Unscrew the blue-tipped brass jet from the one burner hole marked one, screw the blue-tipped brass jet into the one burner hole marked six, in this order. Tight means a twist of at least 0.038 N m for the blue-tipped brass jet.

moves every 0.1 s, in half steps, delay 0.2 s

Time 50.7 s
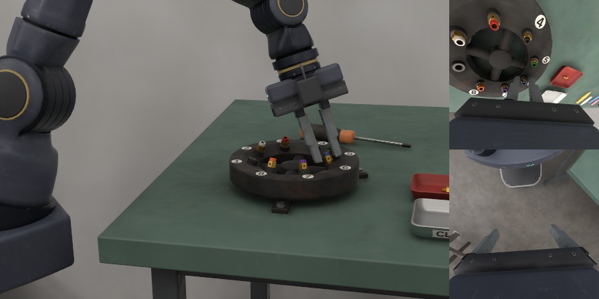C518 R421531422500600500589500546110e345482436 L536589520530593478592478531019e459483525

L498498502467398524500
L498498500467400524500
L496498501466398526500
L496496501467398524500
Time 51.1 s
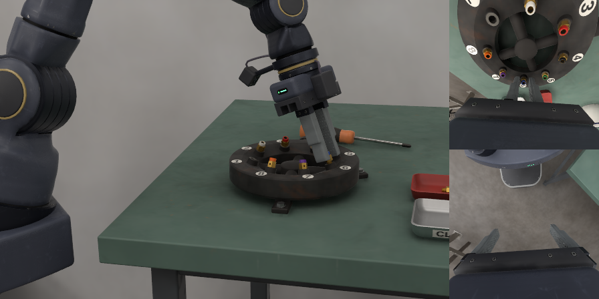C518 R421531422500600500589500546110e345482436 L536589520530593478544507589019e459483524

L498498500469400524500
L498498500467400524500
L498498500467396524500
L498496502467398524500
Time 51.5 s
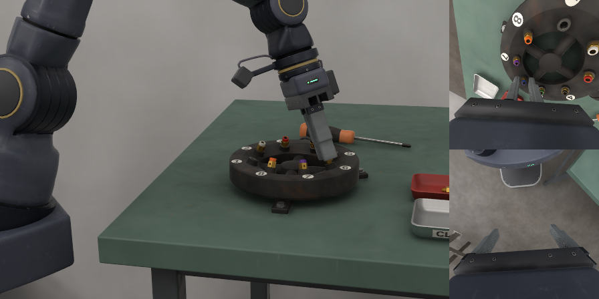C518 R421531422500600500589500546110e345482436 L536589520530593478467532589019e460483524

L498496502467400524500
L498498502467398524500
L496498499467398524500
L496498501467400524496
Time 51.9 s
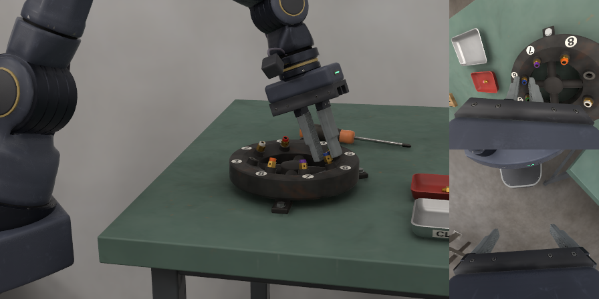C518 R421531422500600500589500546110e345482436 L536588520530593478411536529019e460483523

L498498502469400524500
L498498502469404522500
L498498500481440513496
L498498500493480505496
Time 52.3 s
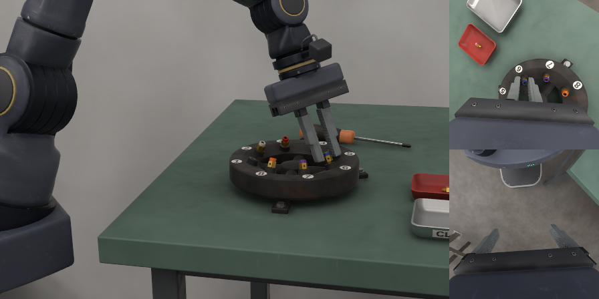C518 R421531422500600500589500546110e345482436 L536589520530593478413516453015e460483522

L498498502500498500497
L498498502500500500497
hold
hold
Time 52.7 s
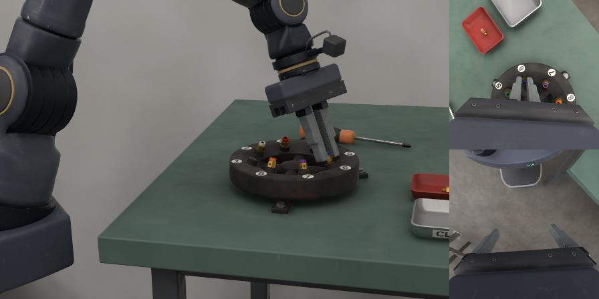C518 R421531422500600500589500546110e344482436 L536589519530593478418513444010e460483522

L498498502515544489497
L498498502529588477500
L498498502533602476500
L498498502533600476500
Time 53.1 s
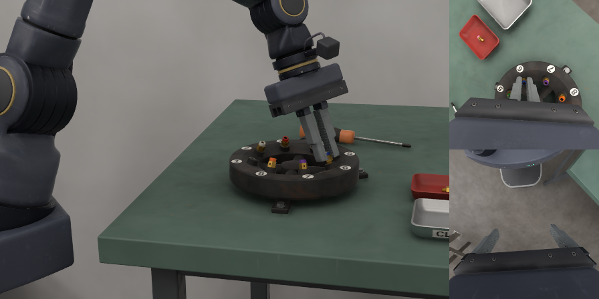C518 R421531422500600500589500546110e345482436 L536589519530593478406525476010e460483523

L498498502532602474500
L498498502532604474500
L498498502533602476500
L498498502533602476500
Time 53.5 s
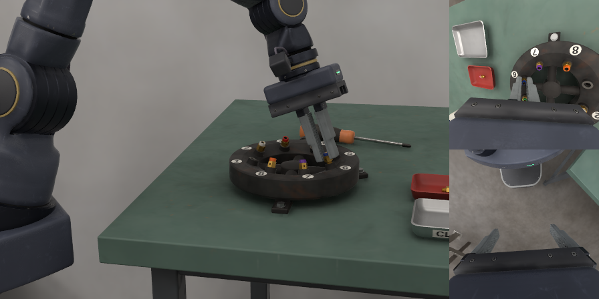C518 R421531422500600500589500546110e345482436 L536589519530593477424538553010e460483523

L498498502533600476500
L498498502534602474500
L498498502534602474500
L498498502533602476500
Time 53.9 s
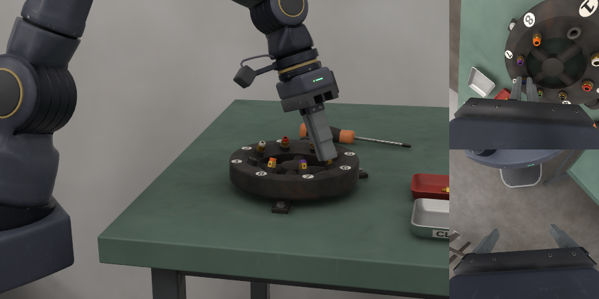C518 R421531422500600500589500546110e345482436 L536589519530593478492526596010e459483524

L498498502533600476500
L498498502534602474500
L498498502534602474500
L498498502531602476500
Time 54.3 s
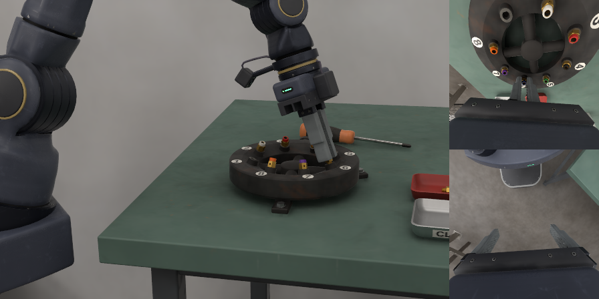C518 R421531422500600500589500546110e345482436 L536589520530593478566497575010e459483525

L498498502533604476500
L498498502534602474500
L498498502534602474500
L498498502531596476510
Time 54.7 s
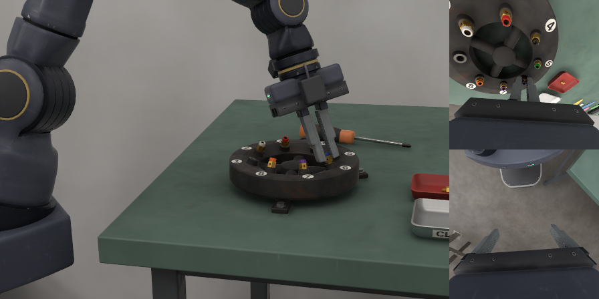C518 R421531422500600500589500546110e345482436 L536589520530593477595471505010e459483525

L498498502519558485500
L498498502507520495500
hold
hold
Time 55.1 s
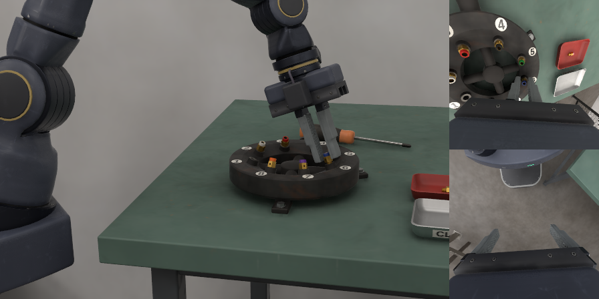C518 R421531422500600500589500546110e345482436 L536589520530593478583463458020e459483525

hold
L498498500486456509500
L498498500471412521500
L496498499467400524500
L496498501467398524500
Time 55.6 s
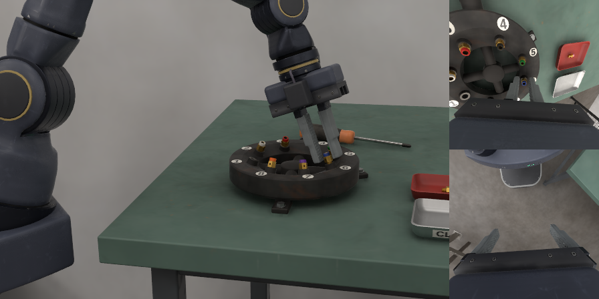C518 R421531422500600500589500546110e345482436 L536589519530593478592466481020e459483525

L498496502467396524500
L498496502467400524500
L498498500467398524500
L498498500467398524500
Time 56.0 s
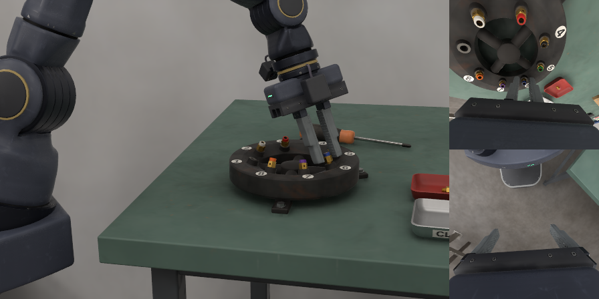C518 R421531422500600500589500546110e345482436 L536589520530593478581488558020e459483525

L498498502467400524500
L498498502466396526500
L498498502466398526500
L496498499467400524500
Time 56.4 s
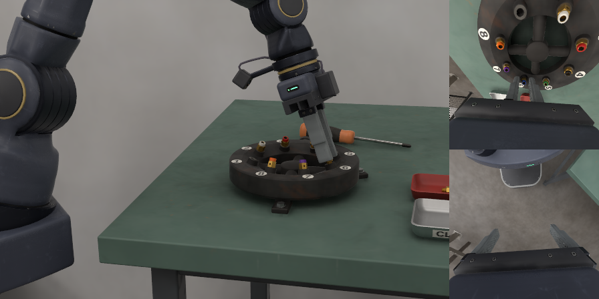C518 R421531422500600500589500546110e345482436 L536589520530593478516518597020e460483524

L496498501467400524500
L498496502469400524500
L498496502469400524500
L498498500467396524500
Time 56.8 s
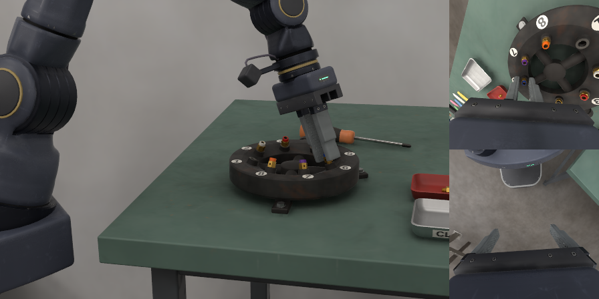C518 R421531422500600500589500546110e345482436 L536589520530593477441536572020e460483523

L498498500467396524500
L498498502467398524496
L496498501467398524500
L496498499469404522500
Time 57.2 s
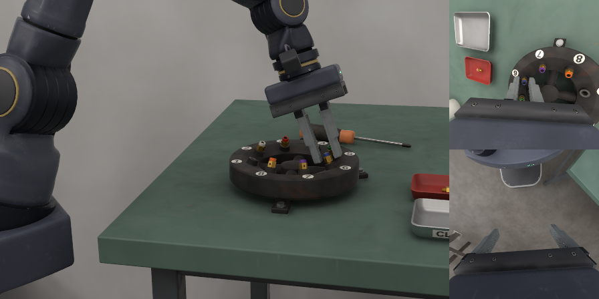C518 R421531422500600500589500546110e345482436 L536589520530593478405530500020e460483523

L498498500481442513500
L498498502493480505496
hold
L498498502500500500497
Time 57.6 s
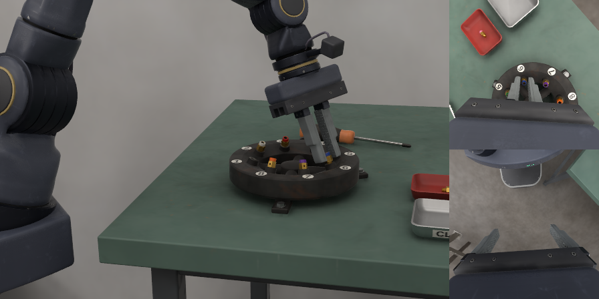C518 R421531422500600500589500546110e345482436 L536589519530593478418513445012e460483522

hold
L498498502500502498497
hold
L498498500500500500500
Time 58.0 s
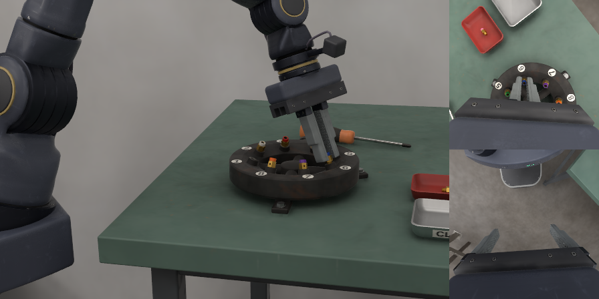C518 R421531422500600500589500546110e345482436 L536589520530593477418513444010e460483522

hold
hold
L498498502515544489500
L498498502529586479500
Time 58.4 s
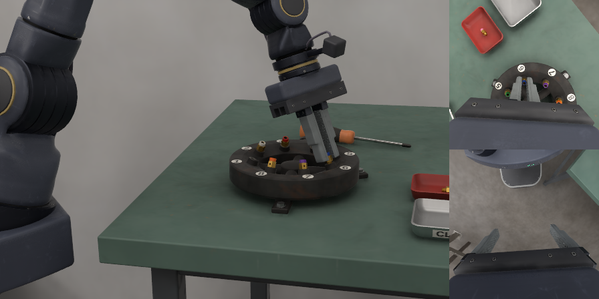C518 R421531422500600500589500546110e345482436 L536589520530593477418513445010e460483522

L498498502531598476500
L498498502533602476500
L498498500533602476500
L498498500534604474500
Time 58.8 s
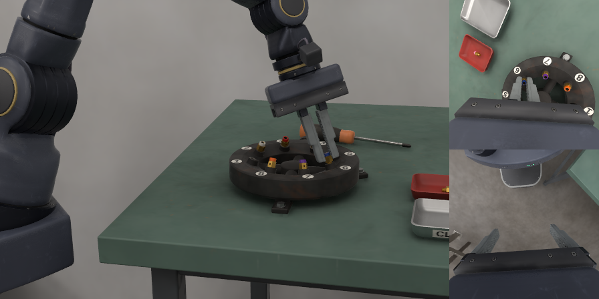C518 R421531422500600500589500546110e345482436 L536589520530593478405532505010e460483523

L498498500531600476500
L498498500531600476500
L498498500534604474500
L498498500533602476500
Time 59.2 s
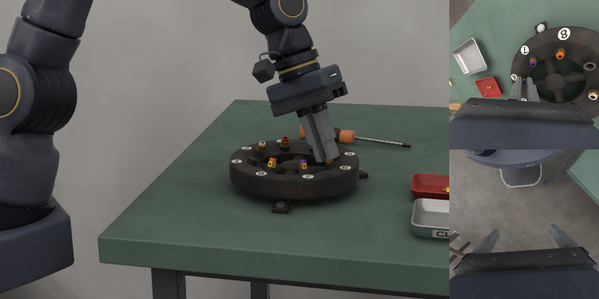C518 R421531422500600500589500546110e345482436 L536589519530593478446536576010e460483524

L498498500533602476500
L498498500531602476500
L498498500531602476500
L498498500534600474500
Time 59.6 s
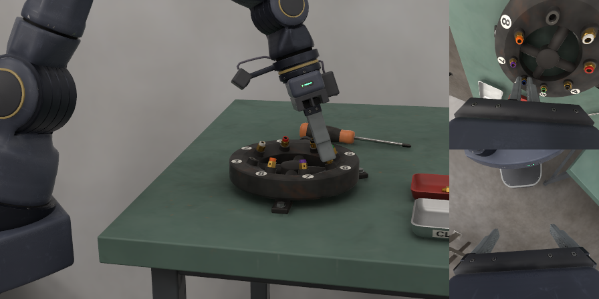C518 R421531422500600500589500546110e345482436 L536589519530593478522516596010e460483524

L498498502534600474500
L498498502533604476500
L498498502531602476500
L498498500531600476500
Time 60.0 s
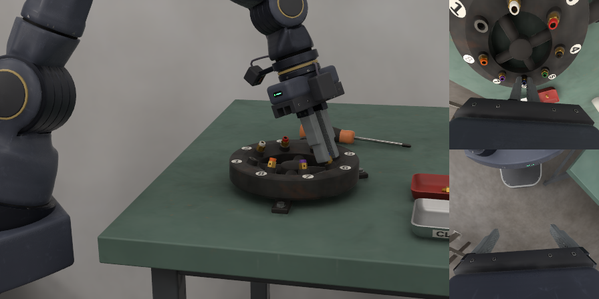C518 R421531422500600500589500546110e344482436 L536589519530593478584485552010e460483525

L498498500534604474500
L498498500531594476509
L498498502519558485500
hold
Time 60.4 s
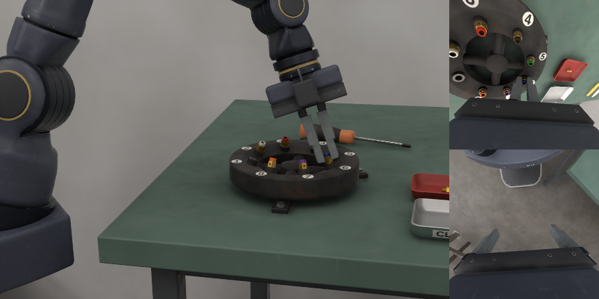C518 R421531422500600500589500546110e345482436 L536589519530593478590465475010e459483525

L498498502500502498500
hold
hold
hold
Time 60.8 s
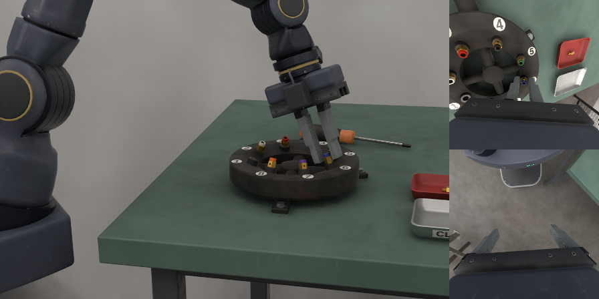C518 R421531422500600500589500546110e345482436 L536589519530593478583463458019e459483525

hold
L498498500485458511500
L498496500471414521500
L496496501467400524500
L496498501467398524500
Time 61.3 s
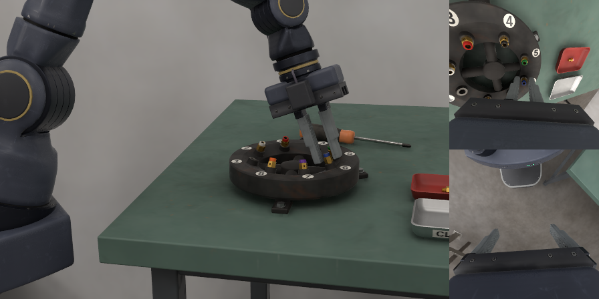C518 R421531422500600500589500546110e345482436 L536589519530593478594467490019e460483525

L498498502467398524500
L498498500467398524500
L498498500466396526500
L498498500466398526500
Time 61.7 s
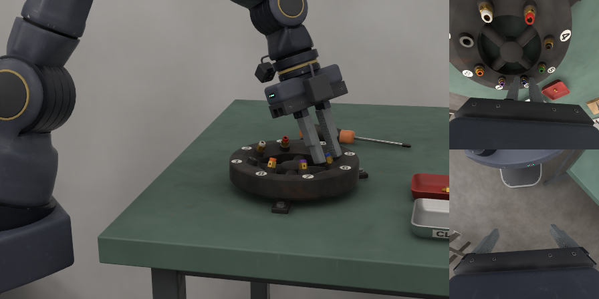C518 R421531422500600500589500546110e345482436 L536589519530593477575491566019e459483525

L498498502467398524500
L496498501469400524500
L496496499467400524500
L498498502467398524500
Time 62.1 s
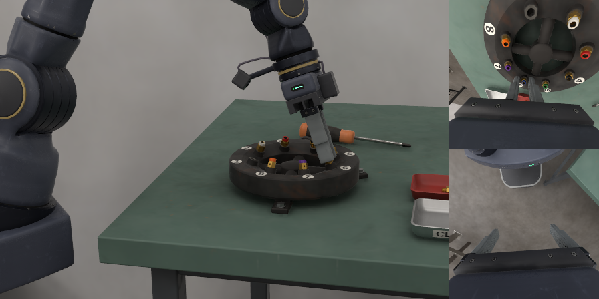C518 R421531422500600500589500546110e345482436 L536589519530593478506521597019e460483524

L498498502467398524500
L498498502467398524500
L498498500467398524500
L498498500466398526500
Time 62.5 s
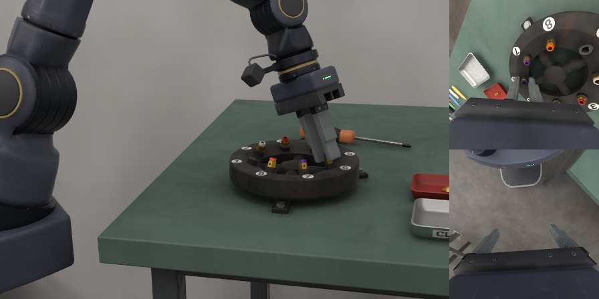C518 R421531422500600500589500546110e345482436 L536589520530593478434537565019e460483524

L498496502467398524500
L496498501467398524496
L496498501467400524500
L498498500469406522500
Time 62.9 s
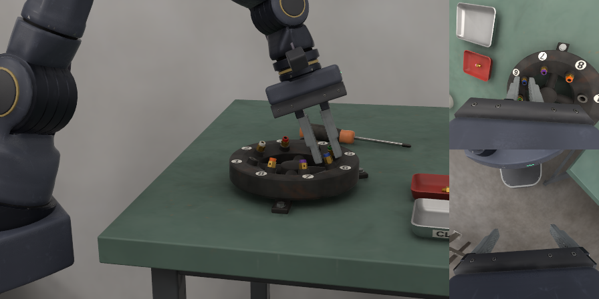C518 R421531422500600500589500546110e345482436 L536589519530593478405528489019e460483523

L498498500481440515496
L498498502493478505496
L498498502500496500497
L498498502500500500497
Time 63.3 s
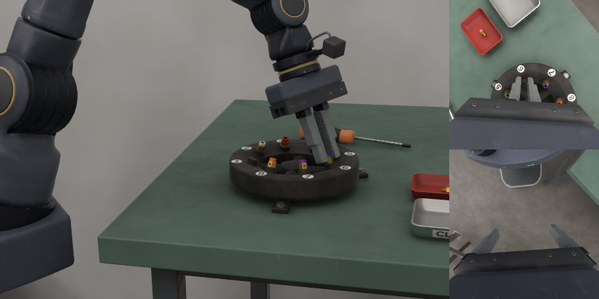C518 R421531422500600500589500546110e345482436 L536589519530593477418513445011e460483522

L498498502500502500500
hold
L498498502503508496500
L496498501515542489500
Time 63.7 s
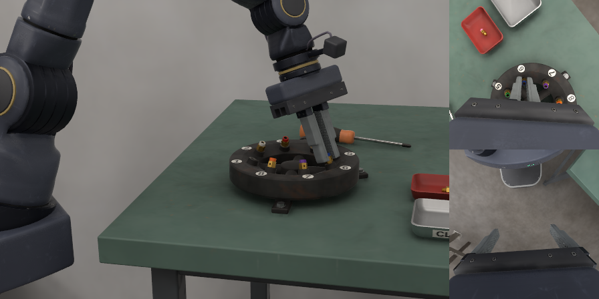C518 R421531422500600500589500546110e345482436 L536589519530593477418513445010e460483522

L496498501526582481500
L496498501531598476500
L496498501534602474500
L496498501533604476500
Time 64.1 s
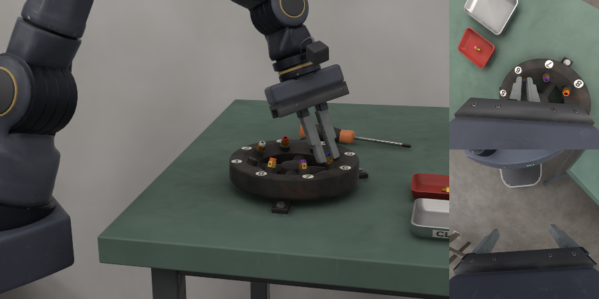C518 R421531422500600500589500546110e345482436 L536589519530593477405530494010e460483523

L496498501533604476500
L496498501533602476500
L498498502533602476500
L498498502534602474500
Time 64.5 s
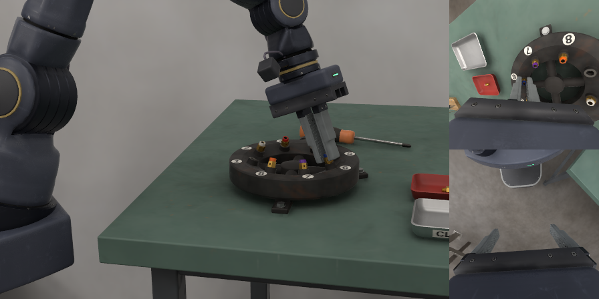C518 R421531422500600500589500546110e344482436 L536589519530593478438537569010e460483524

L498498502531600476500
L498498502533602476500
L498498502534600474500
L498498502533600476500
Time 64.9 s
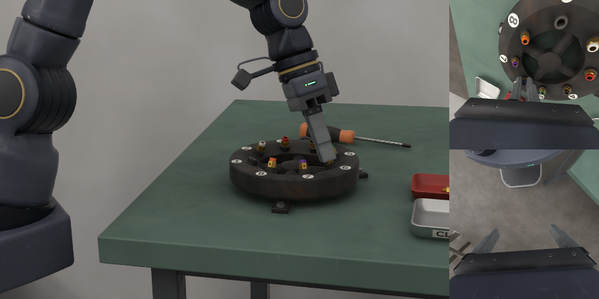C518 R421531422500600500589500546110e344482436 L536589519530593477513519597010e460483524

L498498502533602476500
L498498502534604474500
L498498502532600474500
L498498502533602476500
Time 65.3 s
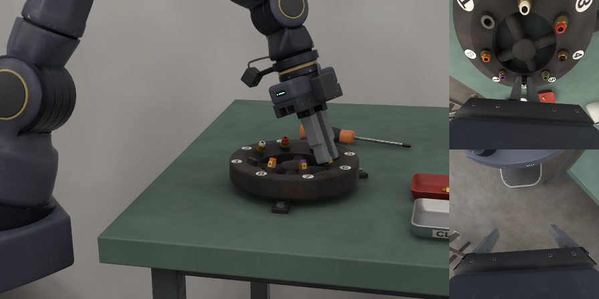C518 R421531422500600500589500546110e345482436 L536589519530593478579489561010e460483525

L498498502533602476500
L498498502534604474500
L498498502529594477509
L498498502519556485500
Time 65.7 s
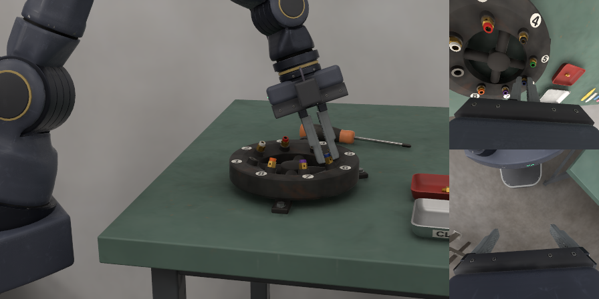C518 R421531422500600500589500546110e345482436 L536589519530593477593466483010e460483525

L498498502507520493500
hold
hold
hold
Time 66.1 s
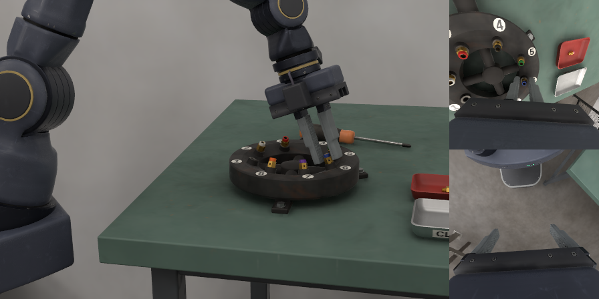C518 R421531422500600500589500546110e345482436 L536589520530593478583463458019e460483526

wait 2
L496496499486458509500
L496496499471416521500
L496496499469402524500
L498498500469404522500
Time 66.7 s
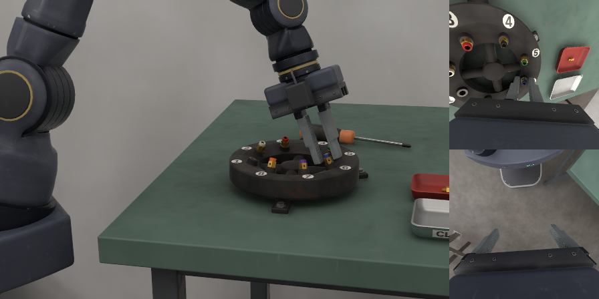C518 R421531422500600500589500546110e345482436 L536589519530593477594467490019e459483525

L498498502469402524500
L498498502469402524500
L498498502469400524500
L496498499467402522500
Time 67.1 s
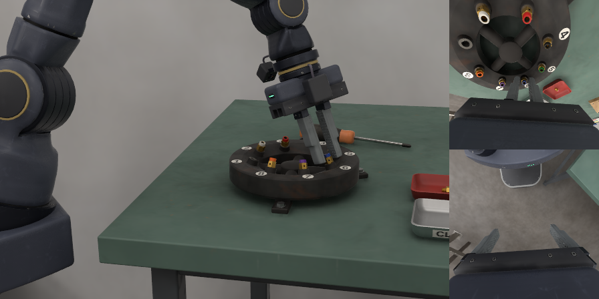C518 R421531422500600500589500546110e345482436 L536589519530593478578490562019e460483525

L498498502467402522500
L498498500469402524500
L498498502469400524500
L496498499469402522500
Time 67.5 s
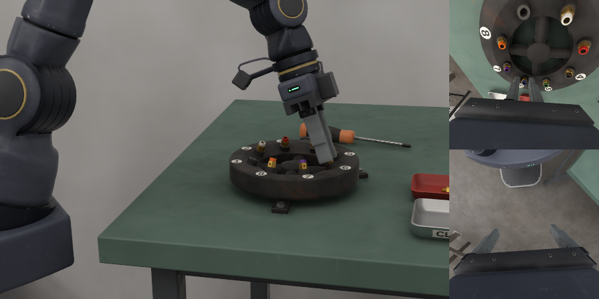C518 R421531422500600500589500546110e345482436 L536589519530593478513519597019e460483524

L496496501467402522500
L498496502467404522500
L498498502467402524500
L498498500469402524500
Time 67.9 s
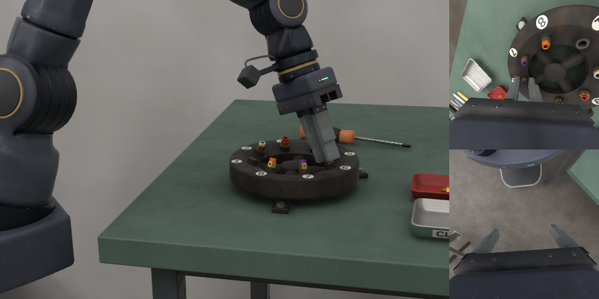C518 R421531422500600500589500546110e345482436 L536589519530593478442537573019e460483524

L498498500469402524500
L498498502469402522500
L498498502469402522500
L496498501467402524500
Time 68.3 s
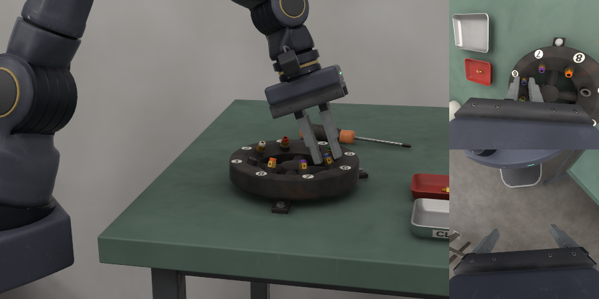C518 R421531422500600500589500546110e345482436 L536589519530593478405531503019e460483523

L496498499467402524500
L498498500469402522500
L498498500469400522500
L498498502469402522496
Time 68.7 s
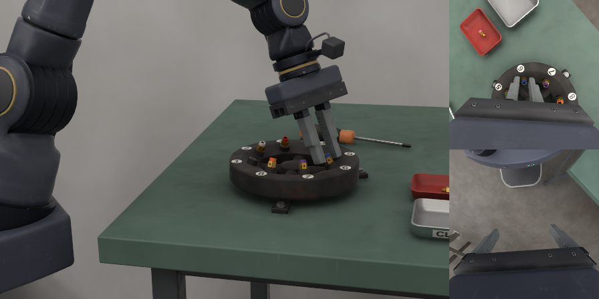C518 R421531422500600500589500546110e345482436 L536589519530593478427507432019e460483522

L498498502469402524500
L498496502469408522500
L498496500481444513496
hold
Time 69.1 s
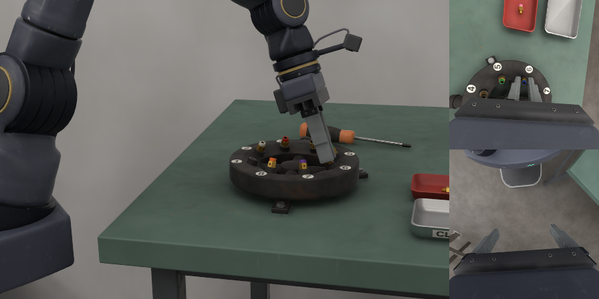C518 R421531422500600500589500546110e345482436 L536589519530593478492479403015e461483521

L496498501500498500497
L496498501500500500500
hold
L496498499500500500497
hold
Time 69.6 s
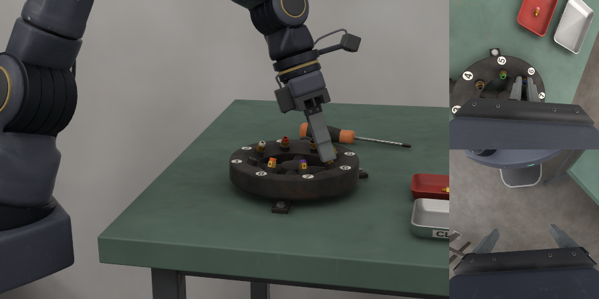C518 R421531422500600500589500546110e344482436 L536589519530593478501476403010e460483521

hold
L496498499514544491500
L496498499527586479500
L496498499531600476500
L496498499533602476500
L496498499533606476500
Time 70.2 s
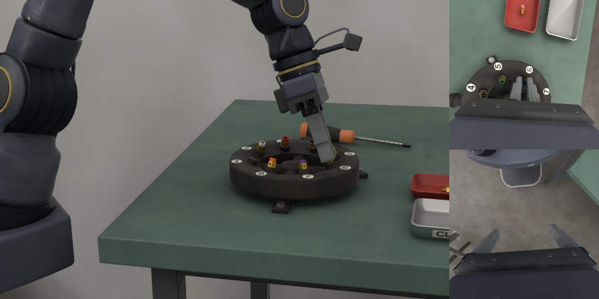C518 R421531422500600500589500546110e344482436 L536589519530593478460491409010e460483522

L496498499533604476500
L496498499533604476500
L496498501531602476500
L496498501531600476500
